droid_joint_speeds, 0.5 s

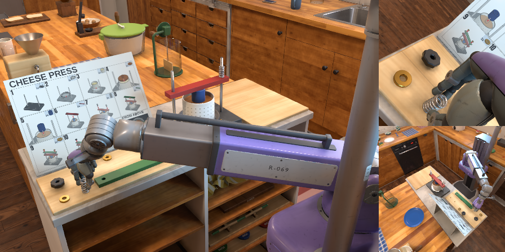R joints -57 99 137 -24 -71 42, 488 557 46, 0 0 -100, 96 29 0, 21, tips 15 29 122, 24 63 123, 7 66 123, -8 32 78, -18 33 70. Torso joints 562. Camera -383 698 698, 76 -42 -50, -50 -87 -3

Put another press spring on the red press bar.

[0.00, 0.00, 0.000, 0.00, 0.00, 0.00, 0.84, 0.000, -0.003, 0.000, 0.000, 0.001, 0.000, 0.000, -0.015, 0.000, 0.000, 0.000, 0.000, 0.000, 0.000, 0.000, 0.000]
